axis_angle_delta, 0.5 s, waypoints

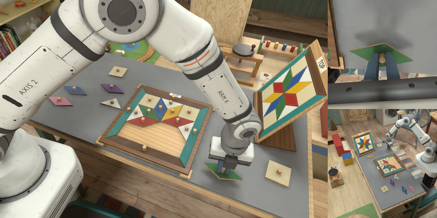R 288 -510 57, 1 0 -100, 9 -100 0, 12. Camera -98 -437 680, 66 21 -72, 30 -95 1

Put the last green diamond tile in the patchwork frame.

position: 6.4 11.0 3.0; rotation: -0.01 0.05 -1.00 10.2; gripper: 0.7
